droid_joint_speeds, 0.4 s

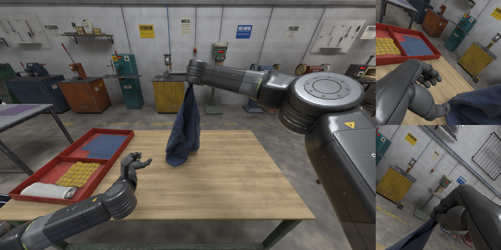R joints 115 8 -106 60 46 -51 76, 730 -16 1336, 64 0 -77, 77 -1 64, 0, tips 11 50 122, 22 48 125, 2 54 128, -13 47 122, -28 49 109. L joints 37 50 -60 134 -13 -88 153, 476 194 1071, 81 -42 -41, -46 -89 1, 47, tips 15 -16 124, 21 -78 125, 4 -77 125, -12 -78 122, -28 -80 109. Torso joints 383. Base. Camera 84 4 1496, 84 -1 -54, -1 -100 0

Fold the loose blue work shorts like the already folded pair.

[0.00, -0.03, 0.00, -0.03, 0.01, 0.00, -0.01, 1.00, 0.000, 0.000, 0.000, 0.000, 0.000, 0.000, 0.000, 0.000, 0.000, 0.000, 0.000, 0.000, 0.000, 0.000, 0.000, -0.01, 0.02, 0.01, 0.00, 0.01, 0.03, 0.02, 0.51, 0.000, 0.000, 0.000, 0.000, 0.000, 0.000, 0.000, 0.000, 0.000, 0.000, 0.000, 0.000, 0.000, 0.000, 0.000, 0.000, 0.004, -0.281, 0.006]
